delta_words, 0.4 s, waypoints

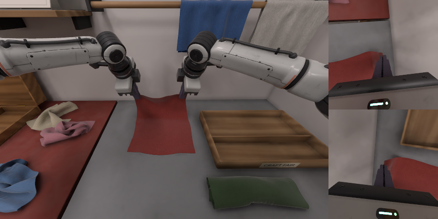R 80 295 499, -7 85 52, 0 52 -85, 2. L -120 296 496, 7 85 52, 0 -52 86, 2. Base. Camera 412, 0 60 80, 100 0 0

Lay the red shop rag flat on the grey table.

R right 11 down 52 near 61 tipaway 10 open 1 L right 9 down 52 near 60 tipaway 10 ccw 1 tipleft 1 open 1 B500500500
